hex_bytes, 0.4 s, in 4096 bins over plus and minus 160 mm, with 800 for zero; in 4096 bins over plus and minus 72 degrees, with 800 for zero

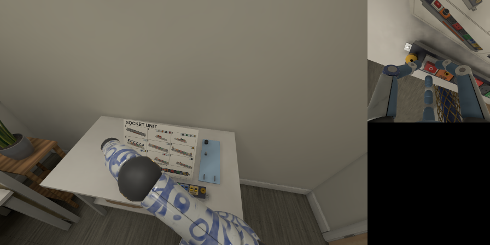R -290 731 367, 1 100 1, 98 -1 -21, 34, tips 0 -26 146, 21 12 146, -22 12 146. Base. Camera 811, 0 69 73, 100 0 0

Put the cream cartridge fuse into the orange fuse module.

7F88087C0800800800C2A80080C805800800800800800800800800800
